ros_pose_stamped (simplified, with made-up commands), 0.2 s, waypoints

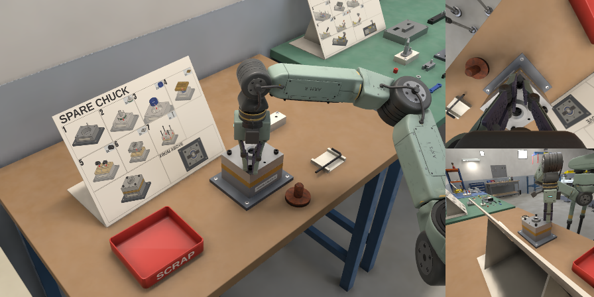R 708 98 114, 0 0 -100, 68 74 0, 10. Base. Camera 81 730 880, 59 -51 -63, -66 -75 -1
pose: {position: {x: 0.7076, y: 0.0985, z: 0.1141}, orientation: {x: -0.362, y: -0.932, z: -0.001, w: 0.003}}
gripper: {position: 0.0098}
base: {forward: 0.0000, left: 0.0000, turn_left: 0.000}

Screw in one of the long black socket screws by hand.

pose: {position: {x: 0.7076, y: 0.0985, z: 0.1181}, orientation: {x: -0.541, y: -0.841, z: -0.002, w: 0.003}}
gripper: {position: 0.0210}
base: {forward: 0.0001, left: -0.0001, turn_left: 0.000}
